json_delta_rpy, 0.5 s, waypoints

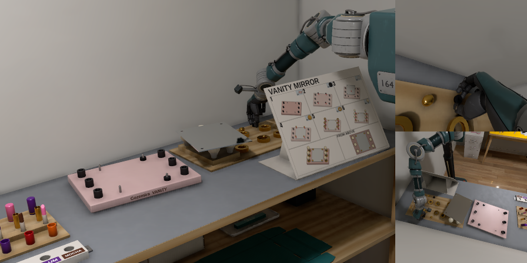R -134 -793 23, 0 0 -100, -39 -92 0, 20, tips 15 28 124, 24 66 125, 6 60 125, -10 40 66, -21 39 59. Base. Camera 1158 714 677, -53 -78 -32, -81 58 -7

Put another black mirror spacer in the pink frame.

{"arm": {"position": {"x": -0.3, "y": 0.1, "z": 25.9}, "rotation": {"roll": -0.1, "pitch": 0.0, "yaw": 0.0}, "grip": 0.12, "thumb": {"thumb_x": 0.6, "thumb_y": 5.6, "thumb_z": -1.3}, "index": {"index_x": -0.8, "index_y": -2.1, "index_z": -0.2}, "middle": {"middle_x": 0.0, "middle_y": -2.4, "middle_z": -1.4}, "ring": {"ring_x": 0.1, "ring_y": -0.1, "ring_z": -5.2}, "little": {"little_x": 1.1, "little_y": 1.0, "little_z": -4.3}}}
